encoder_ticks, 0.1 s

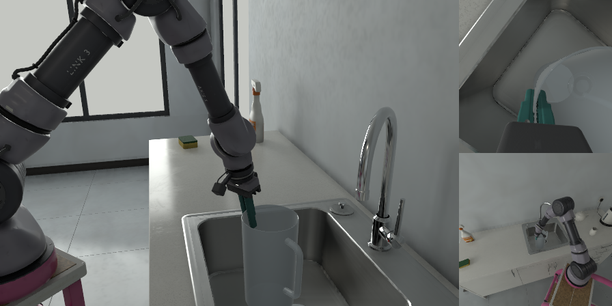R joints 32 38 9 117 -22 16 -1, 724 -324 31, 20 -7 -98, -21 -98 2, 3. Camera -58 -802 539, 78 54 -33, 56 -83 -2
2417,2480,2154,3378,1798,2231,2038,3

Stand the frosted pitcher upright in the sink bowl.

2413,2483,2150,3376,1798,2229,2041,42
